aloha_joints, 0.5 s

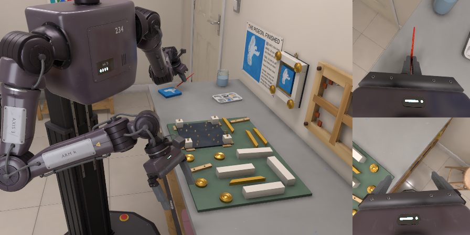R joints 1 24 -37 125 5 -88 39, 441 -95 145, 50 0 -87, 0 -100 0, 110. L joints -7 31 132 60 -28 -67 -25, -120 808 63, 13 51 -85, 97 -25 0, 4. Torso joints 759. Base. Camera 792 -640 725, -49 73 -47, 83 56 1
[-0.128, 0.548, 2.299, 1.054, -0.486, -1.174, -0.438, 0.04, 0.012, 0.423, -0.642, 2.187, 0.082, -1.537, 0.674, 1.00, 0.759, 0.000, 0.000, 0.000]

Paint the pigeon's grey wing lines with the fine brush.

[-0.184, 0.610, 2.264, 0.911, -0.424, -1.106, -0.443, 0.06, 0.010, 0.422, -0.639, 2.187, 0.082, -1.536, 0.673, 1.00, 0.759, 0.000, 0.000, 0.000]
